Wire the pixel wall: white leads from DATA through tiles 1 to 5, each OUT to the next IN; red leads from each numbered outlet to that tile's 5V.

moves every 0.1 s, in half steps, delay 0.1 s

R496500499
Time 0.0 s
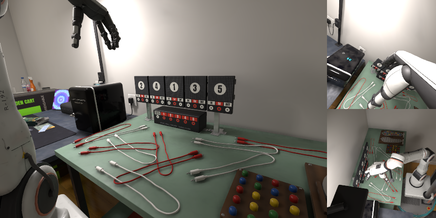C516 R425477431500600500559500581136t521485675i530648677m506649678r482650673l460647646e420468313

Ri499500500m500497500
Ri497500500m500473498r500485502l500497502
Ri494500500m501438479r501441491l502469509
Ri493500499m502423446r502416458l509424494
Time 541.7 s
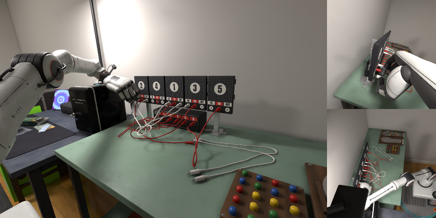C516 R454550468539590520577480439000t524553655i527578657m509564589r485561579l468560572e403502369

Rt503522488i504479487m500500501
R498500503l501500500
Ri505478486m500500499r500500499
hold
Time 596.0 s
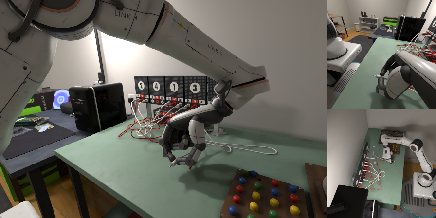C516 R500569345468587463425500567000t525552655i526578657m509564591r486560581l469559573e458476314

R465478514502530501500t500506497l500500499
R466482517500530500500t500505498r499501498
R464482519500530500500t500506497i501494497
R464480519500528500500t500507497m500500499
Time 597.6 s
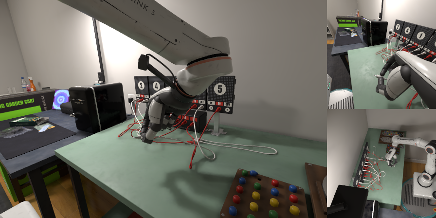C516 R477555358453588492484500599000t525553655i526578657m509564589r485561580l469559572e426459299

R497502500r500500501l501500501
Rm500500502
R499502502
hold
hold
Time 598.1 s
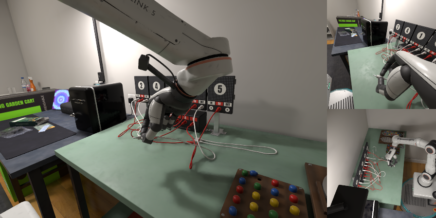C516 R477555358453588492484500599000t525552655i526578657m509563591r485561581l469559573e426459299

hold
R497500508503508500500
R497498518506518499500
R497498528508532499500
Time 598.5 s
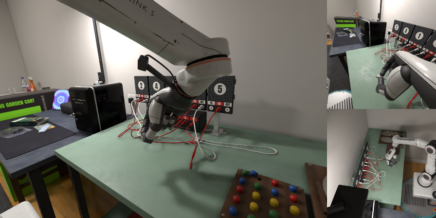C516 R477555359452588496488499599000t524552655i526578657m509563591r485561581l469559573e426459299

R498496538511544498500i501496498l501499501
R497494545512552497500t501505498i501495498l501500500
R496494551512556497500t501506497i501494497m500500499r500500499
R493494554513556495500t501507497i501493497l500500499
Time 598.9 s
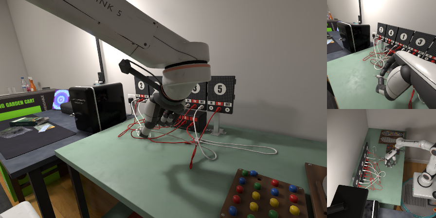C516 R478554368454588515517492598000t525553655i526578657m509563591r485561581l469559574e416458295

R492494556513556495500i501493496l500500499
R490492559513554495500t501508496i502492496m500501499r500501499
R489492561512552497500
R486492561511550498500
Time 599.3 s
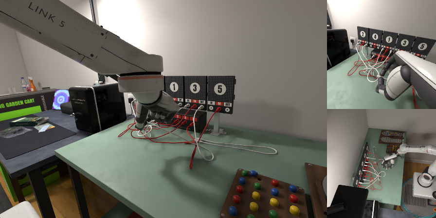C516 R477552383469586541557482580000t525553655i526578657m509564589r486561580l469559572e400458289

R484494560508548499500
R482494559507544500500
R481492560508542503500
R481494558505540506500
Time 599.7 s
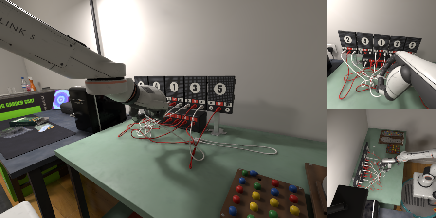C516 R476550396485583554581479555000t525552655i527578657m509564589r486561580l469559572e393459280

R481494558503540507500
R479492556500540510500
R477492553497540510500
R476494551496542512500
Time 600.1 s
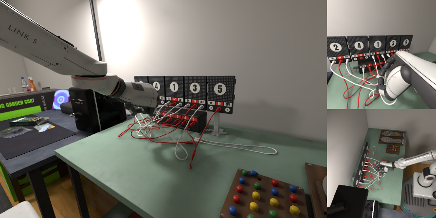C516 R473548408496582558595485528000t525552655i527578657m509564589r486561580l469559572e398459277

R474496553495544514500
R472496549494544518500
R471496548493548520500
R471496543492548521500
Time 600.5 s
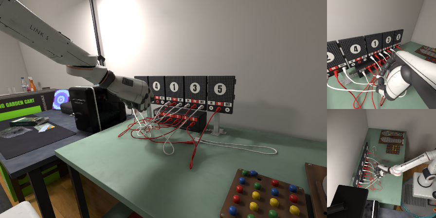C516 R468546418506584554600497494000t525552655i527578657m509564589r486561580l469559572e406457288

R473496542493548524500
R473496537494550525500
R473496537494550525500
R482498539495542524500
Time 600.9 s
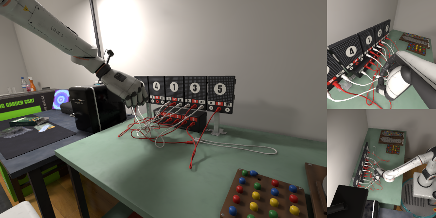C516 R463545426511588547590512457000t525552655i527578657m509564589r486561580l469559572e409458307

R496504544496532519500
R518512554498520513500
R537518566500510507500
R545520564
